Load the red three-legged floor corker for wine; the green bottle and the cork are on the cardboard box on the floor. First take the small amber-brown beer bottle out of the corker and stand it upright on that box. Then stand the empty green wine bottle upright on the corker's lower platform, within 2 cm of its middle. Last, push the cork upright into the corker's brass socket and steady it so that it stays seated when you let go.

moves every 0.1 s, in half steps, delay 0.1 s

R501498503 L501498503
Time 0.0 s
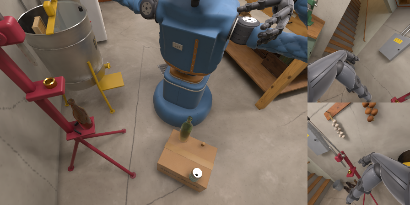C554 R437547438522548415403503477096t517487622i529606624m506607625r482607621e430586525 L573555363406527482480498598096t517513622i529394624m506393625r482393621e665592369

R500504500 L500504500e494508494
R499516497e497516495 L499516497e487522483
R499532496e495532490 L499532496e483538475
R499546496501500498500e492546485 L499546496503500499500e480550472
R499550497e489554482 L494556487505500497500e483556473
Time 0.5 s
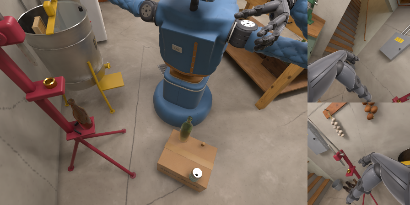C554 R437552437522549415403504477096t517487622i529606624m506607625r482607621e429590524 L572561362406528481480497598096t517513622i529394624m506393625r482393621e663597367

R501544503e489552482 L490558480505500497500e488554479
R503540503e489548482 L487558475505500497500e488554479
R503538503e491544482 L487556475505500497500e488552479
R503538505e490544484 L487556477506500496500e488552479
R503532505e492540485 L490550480505500497500e489546482
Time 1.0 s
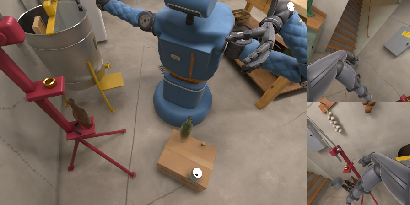C554 R437565437522549415403504477096t517487622i529606624m506607625r482607621e426605519 L569578355406531483480493598096t517513622i529394624m506393625r482393621e660611361

R504528506499500502500e494536487 L490546480505500497500e486544479
R504520506e498528493 L492536485e480538472
R505506510 L497514495
R504496508
L503494505500500500500
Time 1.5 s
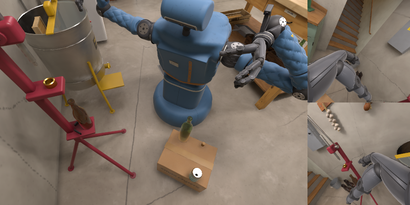C554 R437571438521549415403504478096t517487622i529606624m506607625r482607621e425613517 L567587351407533484480490597096t517513622i529394624m506393625r482393621e656621355

hold
hold
R497506491500502500500
R490514478500504500500
R478530457502508501500
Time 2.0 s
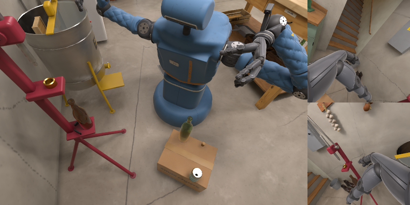C554 R437572437521549415402504478096t517487622i529606624m506607625r482607621e425613517 L567587351407533484480490597096t517513622i529394624m506393625r482393621e656620355

R469544441504514499500
R466554430504518499500
R464560423504520499500
R466566424504520499500
R470568425504522499500
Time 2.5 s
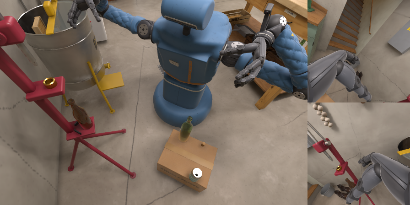C554 R427586419508552415400505493096t517487622i529606623m506607625r482607621e423613514 L567587351407533484480490597096t517513622i529394624m506393625r482393621e656620355

R473572428506524500500
R477576429506524500500
R483580431506526500500
R486584434507526498500
R491588438507528498500
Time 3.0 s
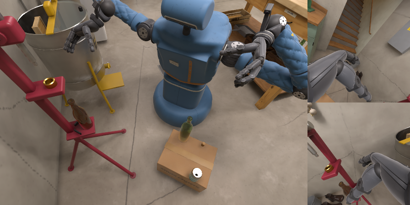C554 R420605401492557418401505513096t517487622i529606623m506607625r482607621e428593510 L567587351407533484480490597096t517513622i529394624m506393625r482393621e656620355

R494590441506528500500
R500590443506528500500
R501592446507530498500e502474347
R506596449507530498500e486518346
R509600453507530498500e479552352
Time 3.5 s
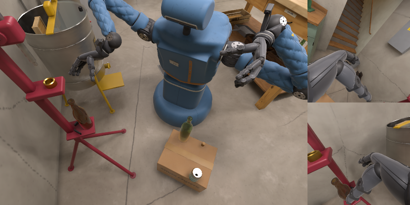C554 R418633383470563429409504542096t517487622i529606623m506607625r482607621e431574477 L567587351407533484480490597096t517513622i529394624m506393625r482393621e656620356

R512600456507530498500e482574362
R516600459509530499500e488592372
R516592465509528499500e498588390
R516582471507524498500e499598413
R513560479504518499500e493596443
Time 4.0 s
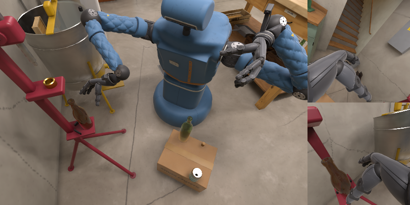C554 R421660372453568444424501565096t517487622i529606623m506607625r482607621e428593442 L567588351407533484480490597096t517513622i529394624m506393625r482393621e656620355

R506538489503512499500e491580470
R503522497e494548487
Re497522495
hold
hold
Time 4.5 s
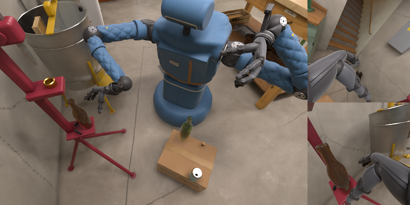C554 R423668370449570449430500571096t517487622i529606623m506607625r482607621e426609434 L567587351407533484480490597096t517513622i529394624m506393625r482393621e656620356

hold
hold
R499496502
R499494504
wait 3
R496498494t500504501i500496501m500496500r500496500
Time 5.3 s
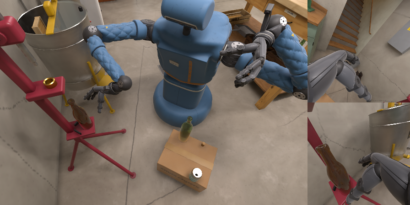C554 R423667370449570449429500571096t517487622i529606623m506607625r482607621e426609435 L567587351407533484480490597096t517513622i529394624m506393625r482393621e656620356

R486500485m500495500r500495500e503512491
R475504468i500496501m500495500r500495500e502530486
R466508457t500502501r500498500e501548485
R462508456e500556487
R463506460e499562489
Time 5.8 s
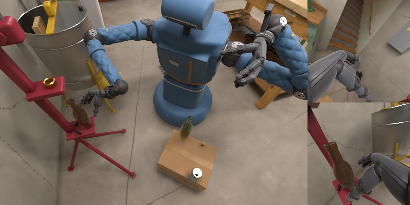C554 R419668365449570449429500571094t517491623i529601625m506602625r483601621e426614433 L567587351407533484480490597096t517513622i529394623m506393625r482393621e657620356

R470504471e501556492
R478502482e502542494
R490498492e504524493
hold
hold
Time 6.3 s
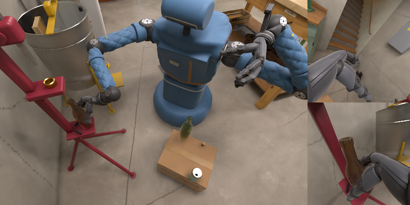C554 R410670356449570450429500571092t517492624i529601625m506601625r483601621e426625432 L567587351407533484480490597096t517513622i529394624m506393625r482393621e657620356

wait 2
Rt500503500i500497500m500497500r500497500
Rt500505500i500495500m500495500r500495500
Rt500505500m500495500
Rt500504500i500496500m500495500r500495500
Rt499504500i500496500m500495500r500495500
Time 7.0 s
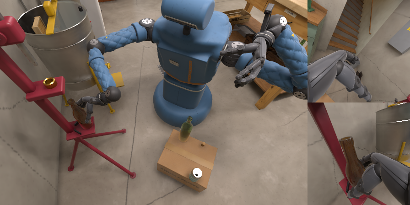C554 R411670356449570449429500571084t517497624i528597625m506598625r483598621e426625432 L567587351407533484480490597096t517513622i529394624m506393625r482393621e657620356

Rt499504500i500496500m500495500r500495500
Rt500504500i500496500m500495500r500495500
Rt500504500i500496500m500495500r500495500
Rt500504500i500496500m500495500r500495500
Rt500504500i500496500m500495500r500495500
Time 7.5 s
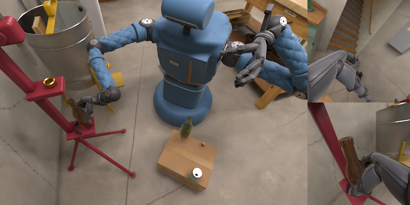C554 R410670356449570449429500571070t517503624i528590625m506589625r484589621e426625432 L567587351407533484480490597096t517513622i529394624m506393625r482393621e657620356

Rt500504500i500496500m500495500r500495500
Rt500504500i500496500m500495500r500495500
Rt500504500i500496500m500495500r500495500
Rt500504500i500495500m500495500r500495500
Rt500504500i500495500m500495500r500495500
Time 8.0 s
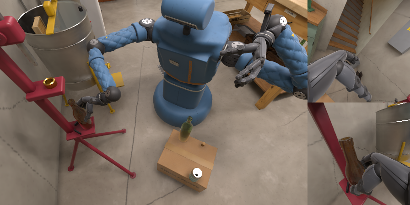C554 R410670356449570449429500571059t517508624i527585625m506582625r484582621e426625432 L567587351407533484480490597096t517513622i529394624m506393625r482393621e657620356

Rt501512499i500494499m500497499r500497500
Rt502527496i499487498m500494498
Rt503538491i499481497m500491497
Rt503535492m500489498
Rt503536491i498477496m500485497r500497500
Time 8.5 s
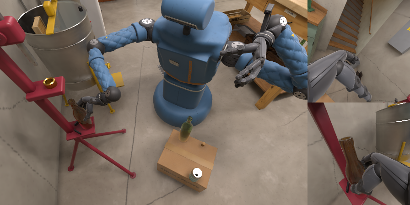C554 R410670356449570449429500571053t516513623i527583624m506581624r485577621e426625432 L567587351407533484480490597096t517513622i529394623m506393625r482393621e657620356

hold
Rt504535491
R499496504
R501486504t505536491r500495499
R503476509e501482498
R510472527e495466509
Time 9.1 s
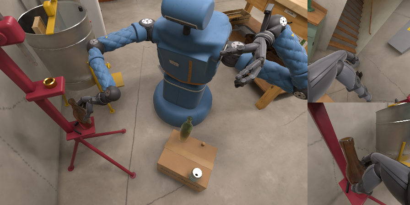C554 R410670356449570449429500571052t515513623i527582624m506581625r485575621e426625433 L567587351407533484480490597096t517513622i529394623m506393625r482393621e657620356

R517478550e489458522
R523484577e484452537
R526490595500496500500e481448551
R513492595500486500500e477448570
R497494587500476500500e473466588
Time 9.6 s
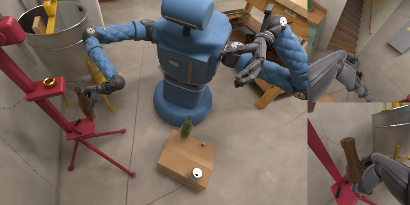C554 R415665371450569448428500570051t515513623i527581624m506581625r485572621e422613442 L567587351407533484480490597096t517513622i529394624m506393625r482393621e656620356

R484496575500468500500t506536490r500498500
R476494560502464501500
R470494547502462501500
R468494540501462498500t506536491r500499500
R467496537501464498500
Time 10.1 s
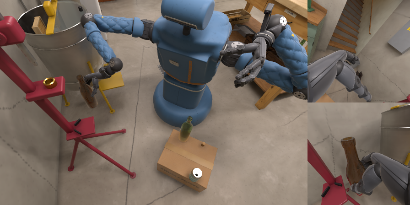C554 R411665389467569436411500545051t516513623i527581624m506581625r485572621e414609472 L567587351407533484480490597096t517513622i529394624m506393625r482393621e657620356

R470498534500464500500r500501500
R475502530499462502500
R482508528499462502500
R490516524500462500500r500498500
R498522520500462500500
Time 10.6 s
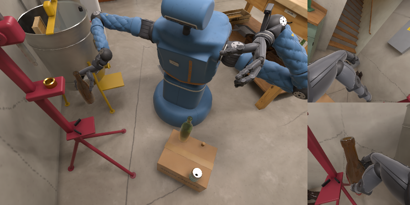C554 R405666397492570429401500511051t517513623i527581624m506580625r485573621e418624504 L567587351407533484480490597096t517513622i529394624m506393625r482393621e656620356

R509530518500462500500
R520540515500462500500t504536491r500501500
R532552511498462499500
R542560506498462499500e507502511
R557566500500464500500r500499500
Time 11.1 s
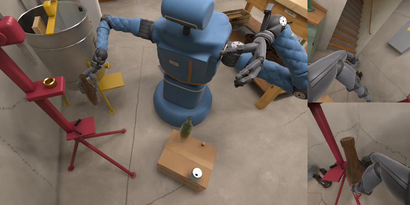C554 R409677401518570430403500476051t517513623i527581624m506580625r485573621e425635519 L567587351407533484480490597096t517513622i529394624m506393625r482393621e656620356

R563568493500466500500
R553552492500476500500e486500472
R535530495500486500500e494516485
R527516494500490500500e499524491
R525516494500490500500e497522489
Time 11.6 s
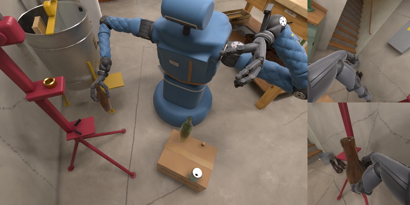C554 R422693400534570437412500452051t517513623i527581624m506580625r485572621e424636516 L567587351407533484480490597096t517513622i529394624m506393625r482393621e656620356

R525518494500490500500e498524487
R527520494500490500500
R542528488500488500500e508554488
R557538481500484500500e519584487
R571542471500482500500e530604480
